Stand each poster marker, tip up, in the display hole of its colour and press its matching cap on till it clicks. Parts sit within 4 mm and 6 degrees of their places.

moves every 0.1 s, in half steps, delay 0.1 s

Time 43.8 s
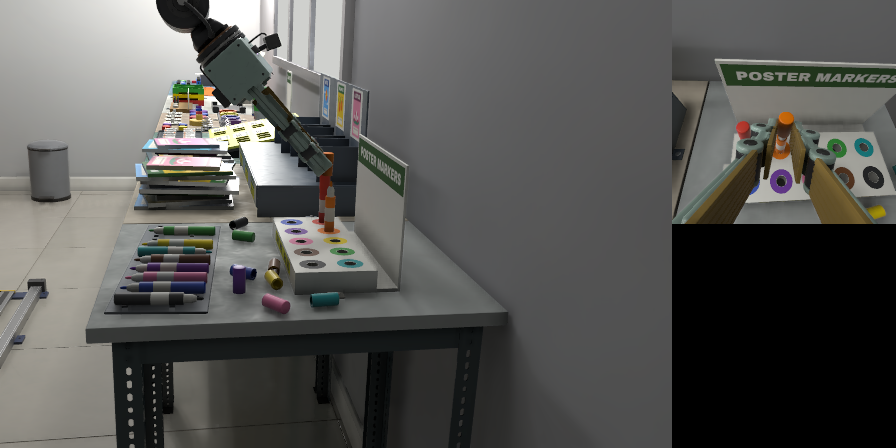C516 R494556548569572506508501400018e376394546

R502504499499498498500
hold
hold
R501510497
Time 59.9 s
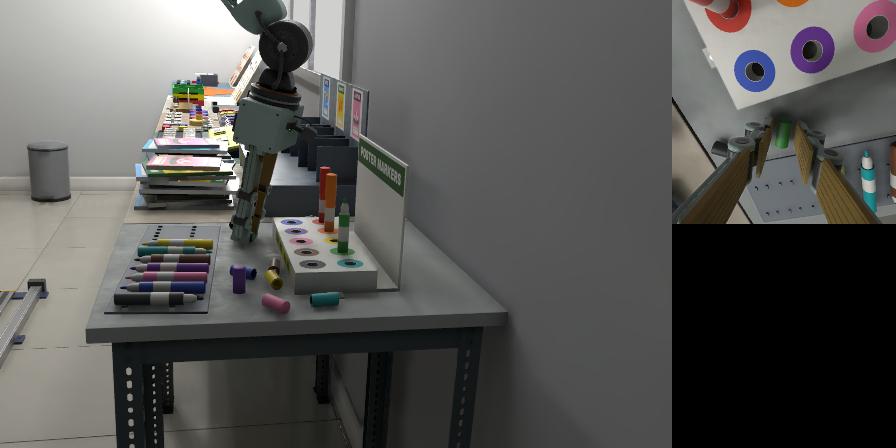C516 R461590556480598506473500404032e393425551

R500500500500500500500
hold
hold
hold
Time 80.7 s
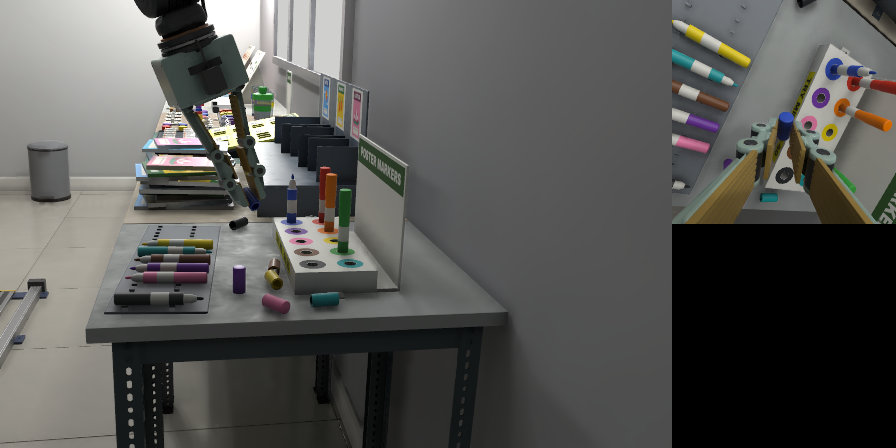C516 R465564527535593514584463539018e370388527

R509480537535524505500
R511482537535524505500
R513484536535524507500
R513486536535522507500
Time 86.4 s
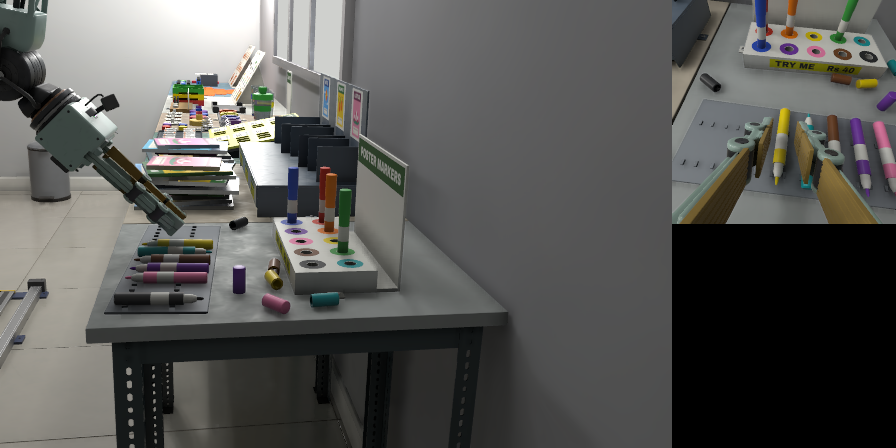C516 R430581536570570509513500401032e381404526

hold
hold
hold
R500514500
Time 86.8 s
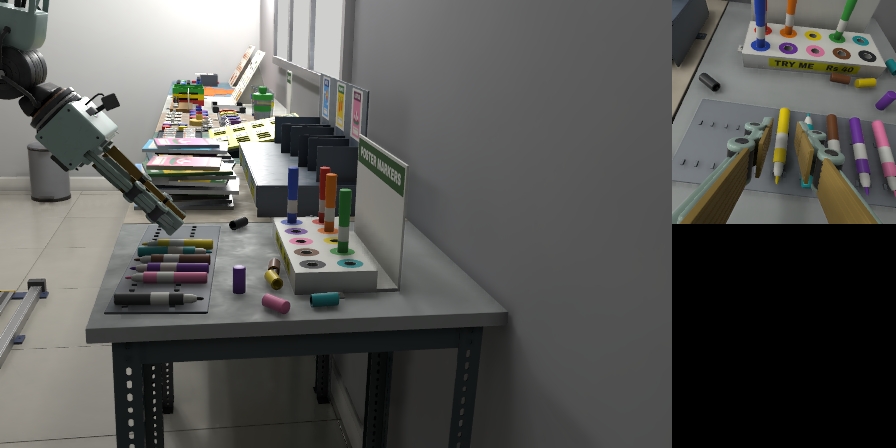C516 R430581536570571509512500401032e381404527

R500528500
R503536501
R500532500
R500520500
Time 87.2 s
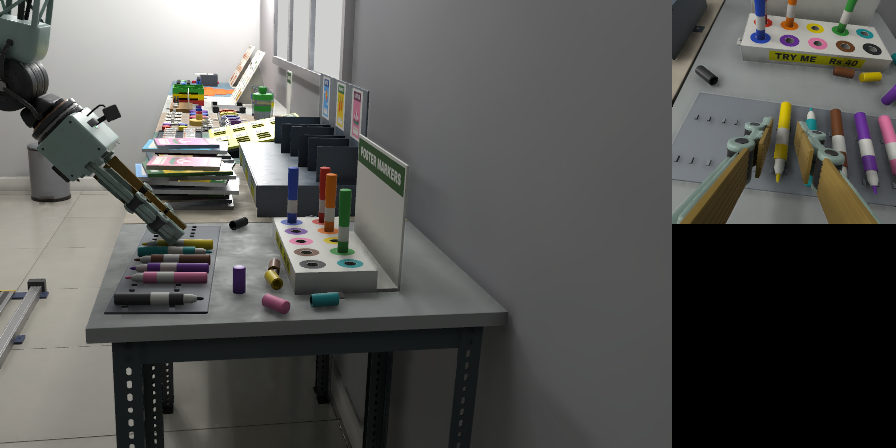C516 R430588536570571509512500401032e384410527

R500510500
hold
hold
R500500500500500500468
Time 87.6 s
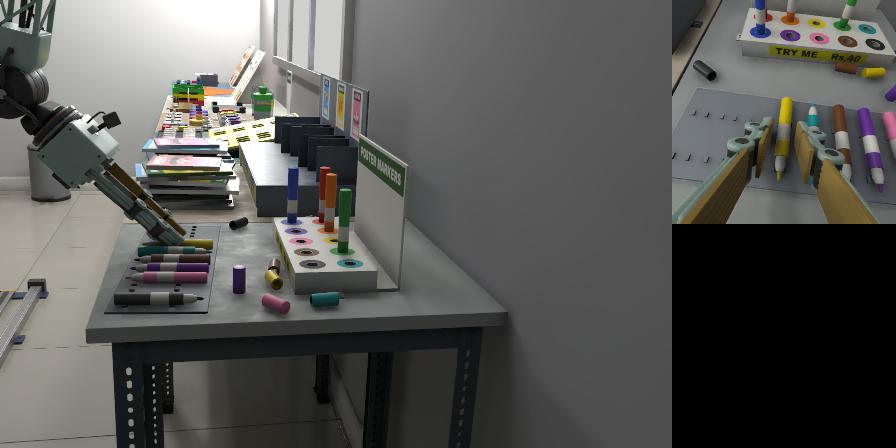C516 R430589536570571509512500401032e385412527

hold
hold
hold
hold
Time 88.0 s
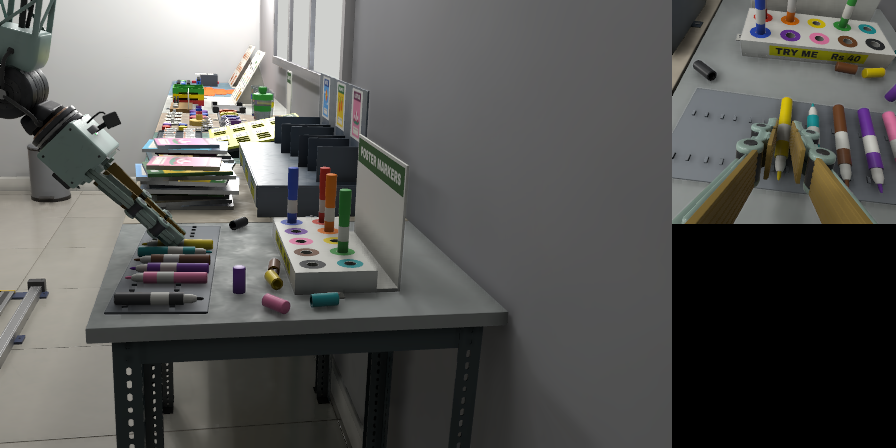C516 R430589536570571509512500401017e385412527

hold
R500498500
R504484500495494498500
R509466501490488498500
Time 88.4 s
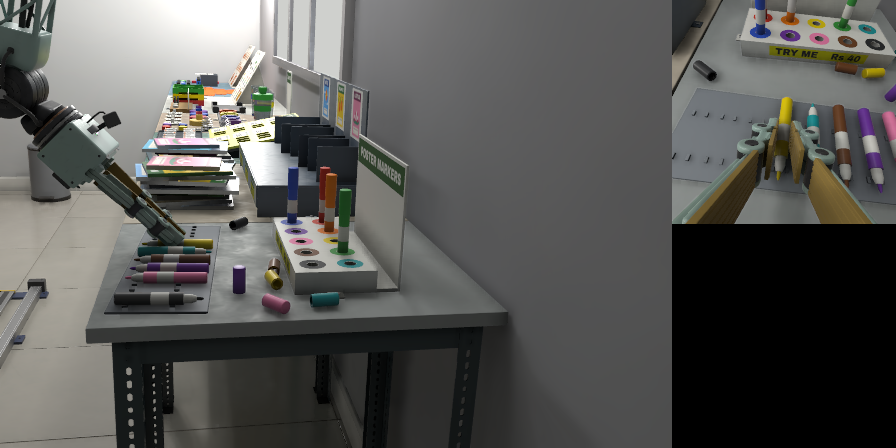C516 R430588536571570509514498401016e385411527

R512456502483482496500
R515454500479478496500
R520460501476474495500
R523462499474472495500
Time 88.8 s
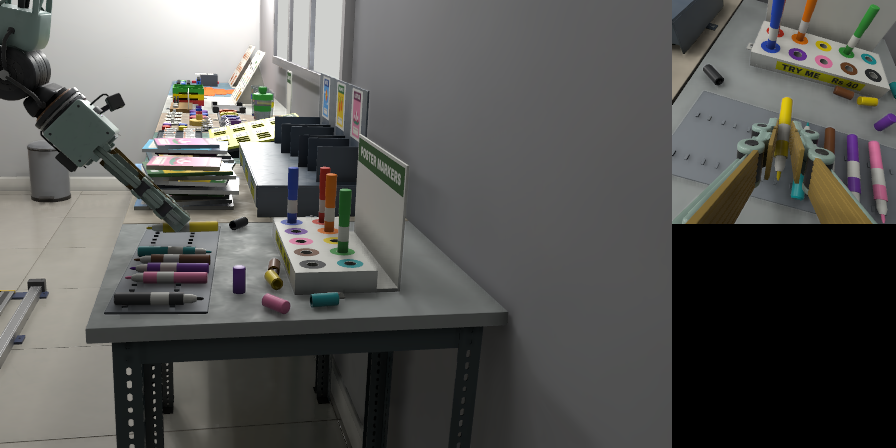C516 R433579537571570509528484406016e379402527

R525468498474472494500
R527470497474472494500
R527474497474472494500
R530476499474472494500
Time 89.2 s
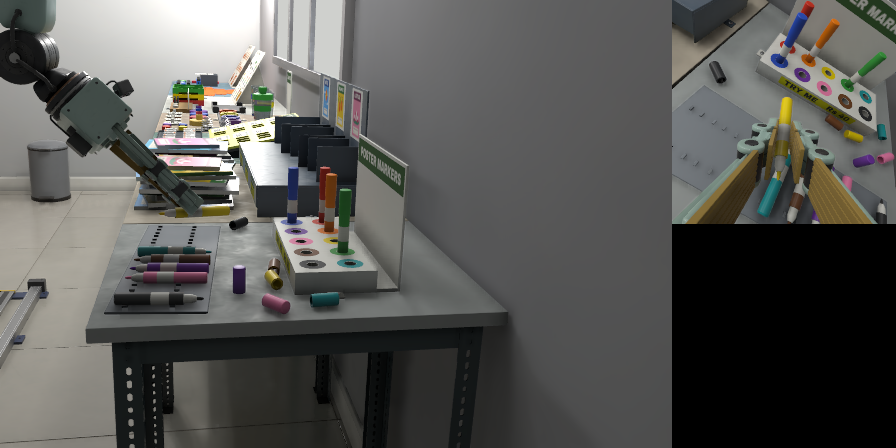C516 R439572536572569511546465419016e376396527

R531480496474472494500
R533482495474472494500
R533484497473472492500
R533486497473472492500
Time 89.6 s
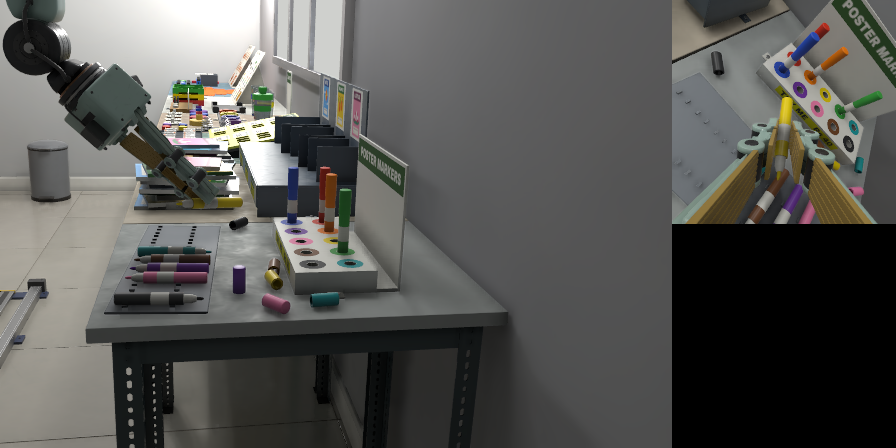C516 R446569535572568512559448438016e374393527

R533488497473472492500
R533490495474472494500
R533490495474472494500
R535492496474470494500
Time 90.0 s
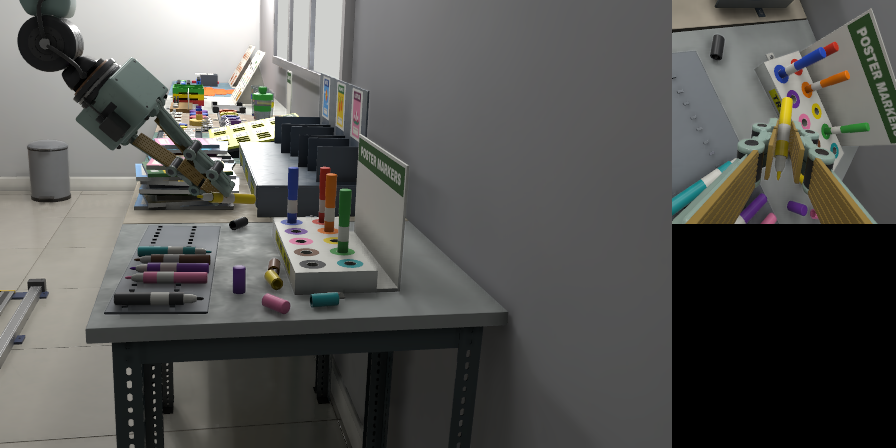C516 R452567535573567514566437460016e373393526

R533492497473472492500
R533494495475472491500
R533494495475472491500
R533496495475472491500
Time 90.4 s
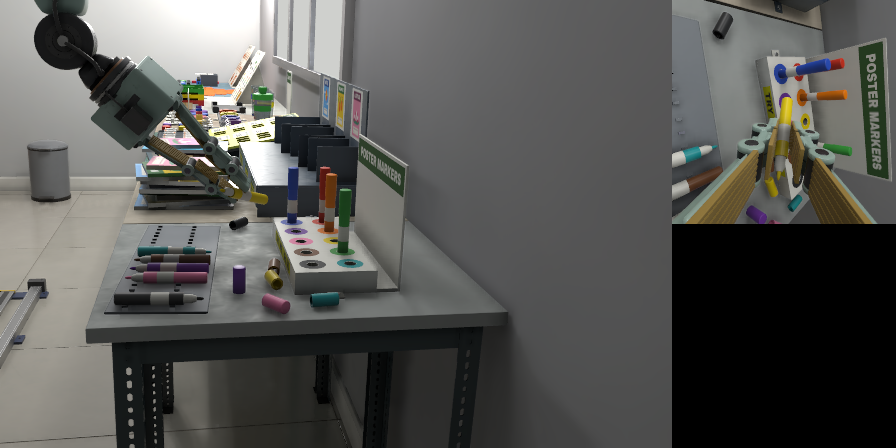C516 R459565534573566517568428488016e373393525

R533498497473472492500
R533498495473472492500
R531498496473472492500
R531498496475472491500
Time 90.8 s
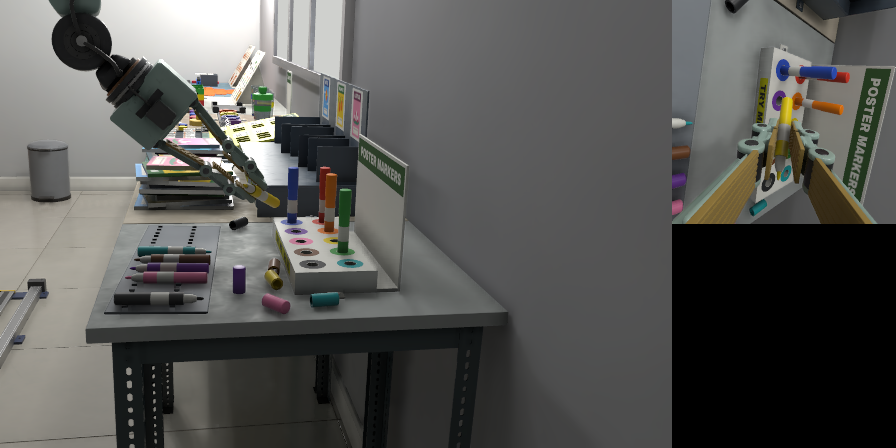C516 R467565533573566519563425520016e374395523

R532498498475472491500
R532500498473474492500
R532498498472474490500
R530500499472474490500
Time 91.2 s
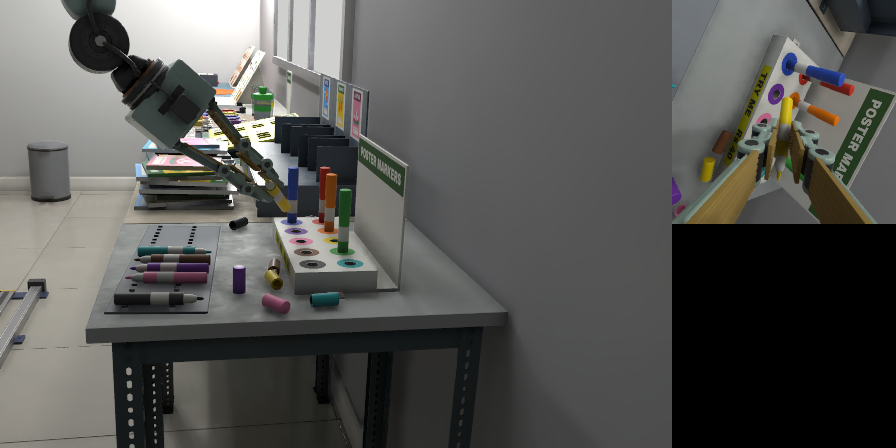C516 R473565533573565521551428547016e376397523

R530500499473474492500
R528500499473474492500
R530502499473472492500
R530502499473472492500
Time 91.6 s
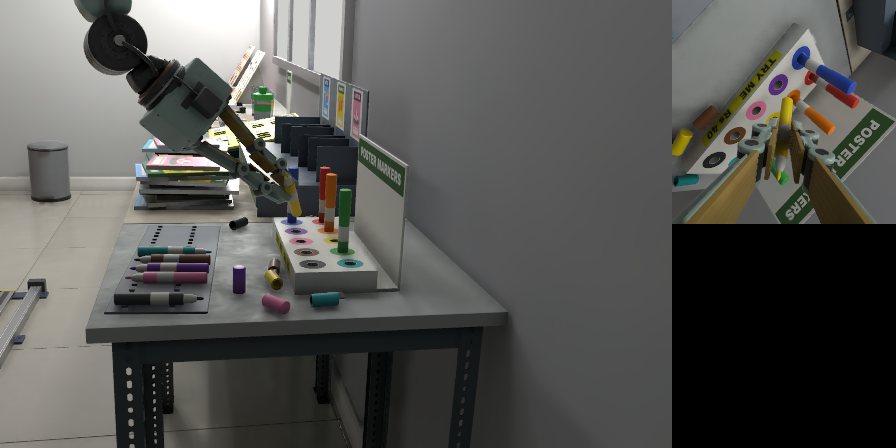C516 R480565532572566523535437569016e377399522

R530502499471474493500
R528500499471474493500
R528502499471474493500
R528502499473474492500
